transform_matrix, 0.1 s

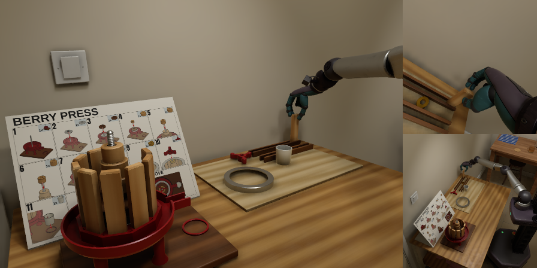R 647 -547 135, 17 -5 -98, 93 -31 17, 26, tips 15 26 125, 23 67 125, 6 67 125, -10 40 66, -21 39 60. Base. Camera 187 526 402, 64 -71 -29, -75 -66 -3
matrix: 0.314 0.935 0.165 0.647 0.949 -0.309 -0.053 -0.547 0.001 0.174 -0.985 0.135; gripper: 0.026; thumb: 0.015 0.026 0.125; index: 0.023 0.067 0.125; middle: 0.006 0.067 0.125; ring: -0.010 0.040 0.066; little: -0.021 0.039 0.060
base: 0.000 0.000 0.000

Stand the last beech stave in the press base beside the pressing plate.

matrix: 0.314 0.935 0.166 0.647 0.949 -0.310 -0.053 -0.547 0.001 0.174 -0.985 0.135; gripper: 0.020; thumb: 0.015 0.032 0.125; index: 0.023 0.063 0.125; middle: 0.006 0.062 0.125
